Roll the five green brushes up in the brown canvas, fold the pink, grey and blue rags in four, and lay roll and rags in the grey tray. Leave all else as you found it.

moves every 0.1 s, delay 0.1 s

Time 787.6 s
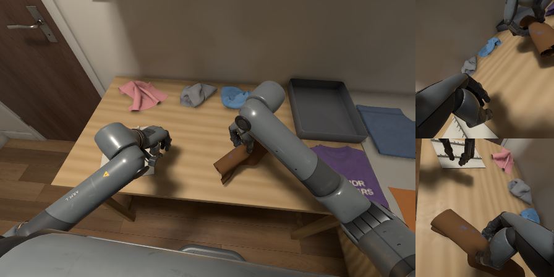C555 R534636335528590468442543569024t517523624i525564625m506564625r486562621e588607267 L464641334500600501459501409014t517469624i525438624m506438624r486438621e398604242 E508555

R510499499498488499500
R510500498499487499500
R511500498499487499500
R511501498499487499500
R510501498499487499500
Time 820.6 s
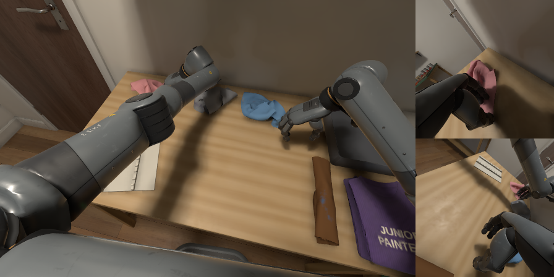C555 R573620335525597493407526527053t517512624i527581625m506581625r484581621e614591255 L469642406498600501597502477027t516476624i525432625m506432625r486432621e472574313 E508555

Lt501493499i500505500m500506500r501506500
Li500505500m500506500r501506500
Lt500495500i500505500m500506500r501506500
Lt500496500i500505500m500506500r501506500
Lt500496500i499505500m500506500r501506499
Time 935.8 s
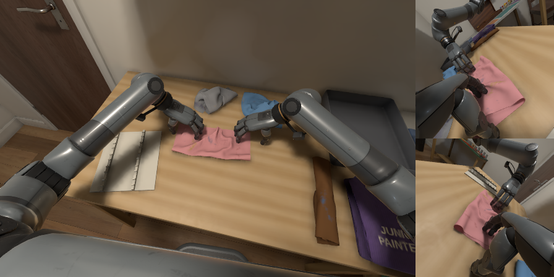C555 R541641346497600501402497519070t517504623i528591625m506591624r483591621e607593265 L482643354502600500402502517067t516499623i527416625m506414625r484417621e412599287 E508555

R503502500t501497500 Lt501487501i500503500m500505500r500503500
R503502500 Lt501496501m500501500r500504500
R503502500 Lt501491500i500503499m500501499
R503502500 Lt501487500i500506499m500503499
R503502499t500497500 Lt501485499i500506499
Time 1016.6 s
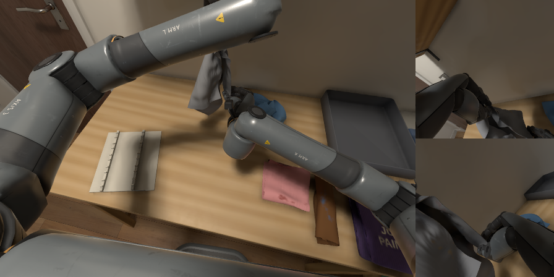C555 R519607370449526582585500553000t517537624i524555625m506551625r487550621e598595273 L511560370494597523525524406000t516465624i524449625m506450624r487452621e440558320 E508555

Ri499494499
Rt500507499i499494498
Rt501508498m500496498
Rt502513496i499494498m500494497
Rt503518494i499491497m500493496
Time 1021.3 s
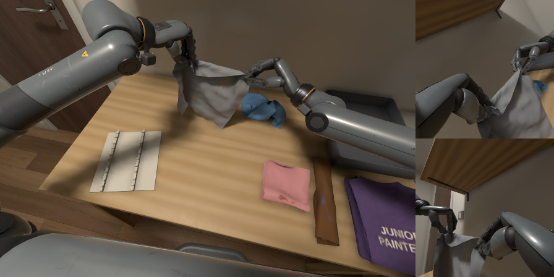C555 R532585363416543532496434575000t515539624i524551625m506550626r487548621e625561260 L489580372531591528434542438000t517465624i524449625m506451624r487452621e391570288 E508555

hold
hold
hold
hold
hold
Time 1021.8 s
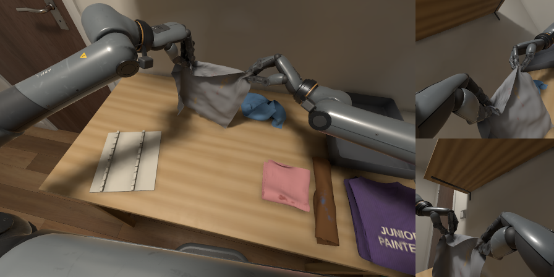C555 R532585363415543532495434575000t515539624i524551625m506550626r487548621e625561260 L489580371531591528433542439000t517465624i524449625m506451624r487452621e391570288 E508555

hold
hold
hold
hold
hold
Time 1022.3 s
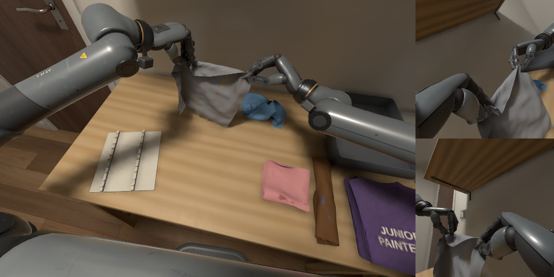C555 R532585363415543532495434575000t515539624i524551625m506550626r487548621e625561260 L489580371531591528433542439000t517465624i524449625m506451624r487452621e391570288 E508555

hold
hold
hold
hold
hold
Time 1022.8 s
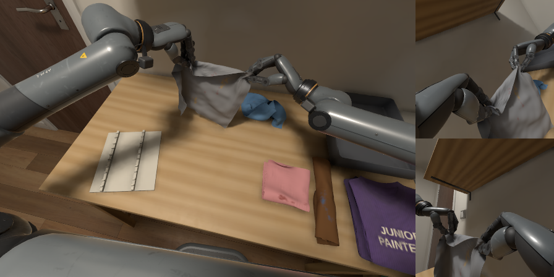C555 R532585363415543532495434575000t515539624i524551625m506550626r487548621e625561260 L489580371531591528433542439000t517465624i524449625m506451624r487452621e391570288 E508555

hold
hold
hold
hold
hold
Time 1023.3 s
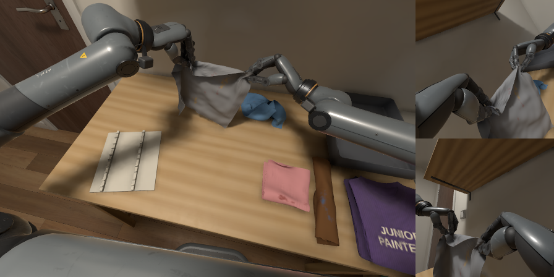C555 R532585363415543532495434575000t515539624i524551625m506550626r487548621e625561260 L489580371531591528433542439000t517465624i524449625m506451624r487452621e391570288 E508555

hold
Re500512495
R500500500e498523493
Re497526492
Re496524492
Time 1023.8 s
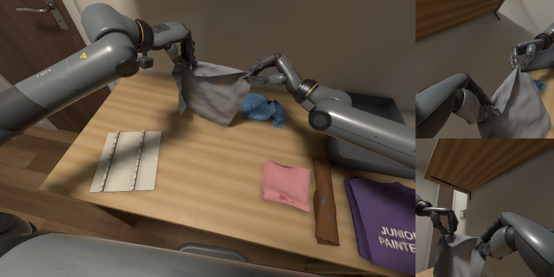C555 R532585363415543532495434575000t515539624i524551625m506550626r487548621e624568257 L489580371531591528433542439000t517465624i524449625m506451624r487452621e391570288 E508555

Re495523493
R499497500500500497500e494523494 L499502499499500499500t501488496i499506497m500499499r500497501
R498493500500499493500e494521495 L499505499497500497500t501499498i501494500m500490500r499492500
R497489499501498490500e495513499 L498507500496499496500t500509500i501485500m500486501r498482501
R498489500501499489500e497505502 L498508500496499496500t500512500i502484500m500484501
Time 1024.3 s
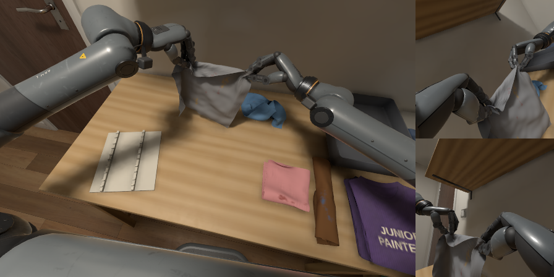C555 R532583363418549531489435575000t515539624i524551625m506550626r487548621e621579255 L489581371534591526434542437001t517463623i524446625m506445624r487447621e391571287 E508555

R498489500501499490500e498501504 L499507500496499497500t500511501i501486500m500488501r499491500
R497489500501499490500e499497506 L499507500496499497500i501494500r499494499
R497489500501498490500e500493507 L499507500497498496500m500498500
R497489500501498490500e501490508 L499507500497498496500
R496488499501500490500e500493508 L498508500495499495500
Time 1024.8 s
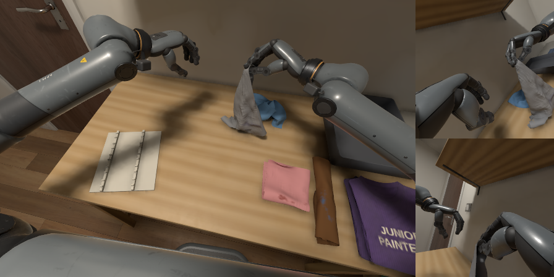C555 R531578363429564530474437573000t515539624i524551625m506550626r487548621e621577258 L488586371539590521439542433028t517475624i526431625m506431625r486432621e391573285 E508555

R495488500500502491500 L497510500494498493500
R494487501500503492500 L497510500493498493500
R494487500500503492500 L497510500493498493500
R494488500501503492500 L497510500493497493500
R495488500501504491500 L497511500493497492500
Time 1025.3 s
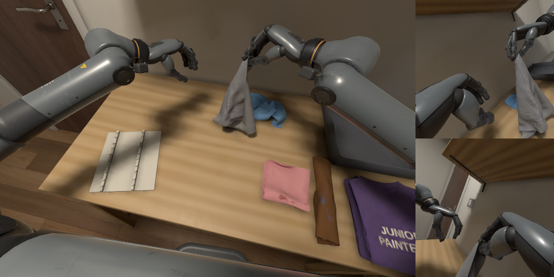C555 R529571363442574533467442574000t515539624i524551625m506550626r487548621e619576263 L487591371550586511447541425028t517476624i526431625m506431625r485431621e391576282 E508555

R494488500500504493500 L494512500492497491500
R494488500499504495500 L491512501490497490500
R494488500500505496500 L489513502489497489500
R494488500500505496500 L490513501490497489500
R495489500500505496500 L490512501490497489500
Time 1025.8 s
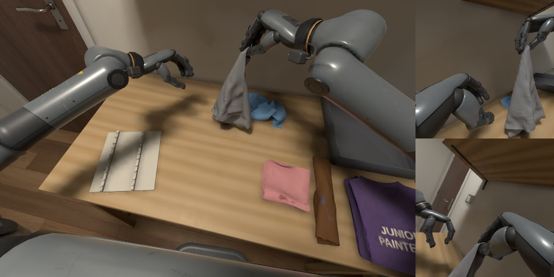C555 R526565363454580537467445577000t515539624i524551625m506550626r487548621e616575269 L484597371565576500459535416028t517476624i526431625m506431625r485431621e390580278 E508555

R495488500500505496500 L489513501489497489500
R494488500500505497500 L489513502490496490500
R494488500500505497500 L489514501490496490500
R496490500499505497500 L490512501489497489500
R497492500499505498500 L491509500489497489500
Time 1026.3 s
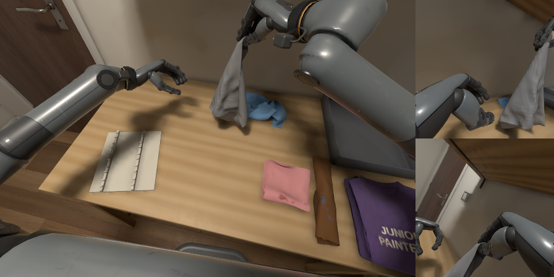C555 R524559363463583541471448580000t516539624i524551625m506550626r487548621e613572275 L478604371579560491472524407028t517476624i526431625m506431625r485431621e391586274 E508555

R497493500499505499500 L492507500490496489500
R497493500498505499500 L492507501490496489500
R497493500498504499500 L492508500489497489500
R497493500499504499500 L492507500489497489500
R497494500499505499500 L492507500490497489500e503506495
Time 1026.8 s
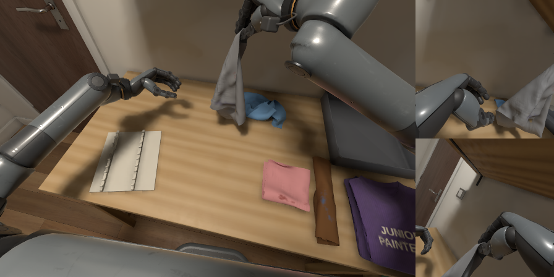C555 R522555364469586542477451584000t516539624i524551625m506550626r487548621e610570280 L474607371591539487482510402028t517476624i526431625m506431625r485431621e393591270 E508555

R497493500498505499500 L492507500490497490500e503506495
R498496500 L495506500493498493500e502505496
R499498500500501500500 L498503500497499497500e501503498
hold
L501499500
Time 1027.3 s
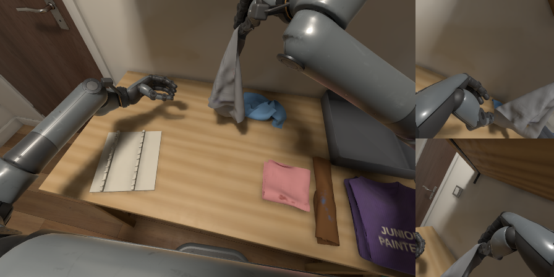C555 R521553364472587542482453586000t516539624i524551625m506550626r487548621e608568282 L472610371596526487486499401028t517476624i526431625m506431625r485431621e394594269 E508555

R500500500
hold
hold
hold
hold
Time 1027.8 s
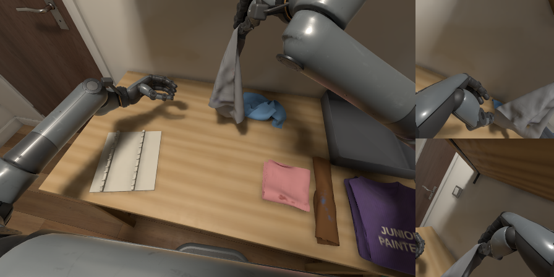C555 R521553364472587542482453586000t516539624i524551625m506550626r487548621e608568282 L472609371596526487486499401028t517476624i526431625m506431625r485431621e394594269 E508555

hold
R500500498495501502500
R500500496489503504500
R500499496488503506500
R500499496488503506500
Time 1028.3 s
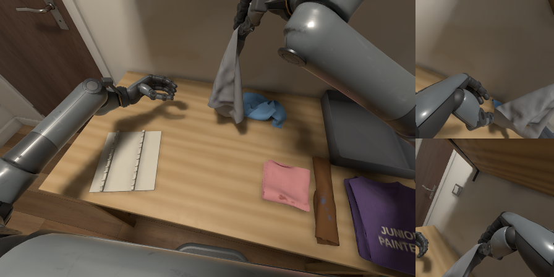C555 R521553362470589534486461591000t516539624i524551625m506550626r487548621e607567284 L472609371596526487486499401028t517476624i526431625m506431625r485431621e394594269 E508555

R501500496488503505500
R501500496488503505500
R500500496488504506500
R500500495488504506500e499493503
R501500495488503505500e500494502
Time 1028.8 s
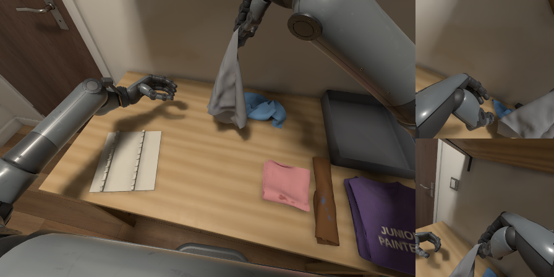C555 R521553359461591515495482598000t516539624i524551625m506550626r487548621e605564286 L472609371596526487486499401028t517476624i526431625m506431625r485431621e394594269 E508555

R501500496488503505500e496498504
R500500496488503505500e496499504
R500501496489503505500
R500500498493502503500
hold
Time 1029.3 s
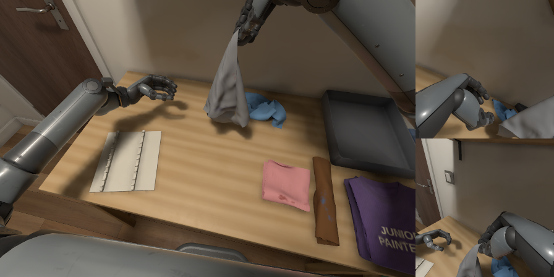C555 R521553357453588498502503600000t516539624i524551625m506550626r487548621e604563288 L472609371596526487486499401028t517476624i526431625m506431625r485431621e394594269 E508555

R501500499
hold
hold
hold
hold
